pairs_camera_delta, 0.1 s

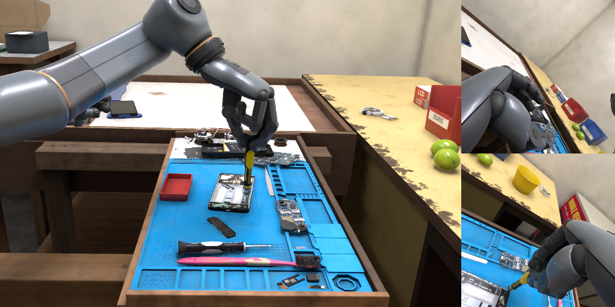R 31 -22 689, 4 95 31, 97 4 -26, 4, tips 17 35 123, 24 55 125, 6 56 124, -14 43 56. L -237 -82 763, 99 11 -2, -6 40 -91, 42, tips 17 -17 124, 26 -76 124, 6 -75 124, -13 -41 66. Camera 353, 3 -93 -36

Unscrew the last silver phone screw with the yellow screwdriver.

R: position x=+0 y=+2 z=+0 rotation rx=+0.6 ry=-26.4 rz=-10.0 grip=-4 thumb thumb_x=+1 thumb_y=+10 thumb_z=-3 index index_x=+0 index_y=-5 index_z=-2 middle middle_x=+0 middle_y=-5 middle_z=-3 ring ring_x=+0 ring_y=+0 ring_z=+0 | L: position x=+0 y=+0 z=+0 thumb thumb_x=+0 thumb_y=+0 thumb_z=+0 index index_x=+0 index_y=+0 index_z=+0 middle middle_x=+0 middle_y=+0 middle_z=+0 ring ring_x=+0 ring_y=+0 ring_z=+0
